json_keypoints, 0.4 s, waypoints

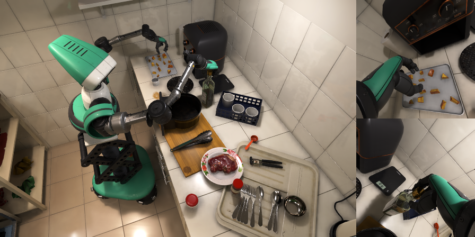R 690 -90 260, 12 3 -99, 96 25 13, 29, tips 15 24 124, 22 68 126, 4 68 126, -12 62 122, -28 64 109. L 549 392 168, -1 0 -100, -95 -30 1, 40, tips 15 -19 124, 24 -74 125, 7 -74 125, -10 -40 66, -22 -39 60. Base. Camera 171 -998 1123, 20 60 -77, 93 -36 -4
{"right": {"points": [675.0, -94.5, 379.2, 666.3, -96.5, 257.1, 713.4, -84.1, 263.4], "thumb": [15.3, 24.2, 124.4], "index": [21.8, 68.3, 126.2], "middle": [4.0, 68.4, 125.6], "ring": [-12.4, 61.6, 121.8], "little": [-28.4, 63.9, 109.3]}, "left": {"points": [550.4, 392.1, 288.0, 520.6, 382.8, 168.3, 577.6, 401.1, 167.7], "thumb": [15.2, -19.3, 124.1], "index": [23.6, -74.2, 125.2], "middle": [6.8, -74.1, 124.9], "ring": [-9.9, -40.3, 66.2], "little": [-21.5, -39.0, 59.8]}, "base": [0.0, 0.0, 0.000]}

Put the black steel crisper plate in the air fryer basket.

{"right": {"points": [674.6, -94.5, 379.5, 653.5, -99.9, 255.7, 725.5, -80.8, 265.3], "thumb": [15.3, 12.2, 124.4], "index": [20.6, 82.7, 125.4], "middle": [4.0, 81.4, 125.6], "ring": [-12.5, 81.8, 122.0], "little": [-27.3, 84.2, 109.1]}, "left": {"points": [550.1, 392.0, 288.3, 520.3, 382.8, 168.6, 577.4, 401.0, 168.0], "thumb": [15.3, -18.8, 124.3], "index": [23.7, -73.9, 125.4], "middle": [6.3, -73.9, 125.1], "ring": [-10.2, -40.1, 66.4], "little": [-20.4, -39.0, 59.8]}, "base": [0.0, -0.2, 0.000]}
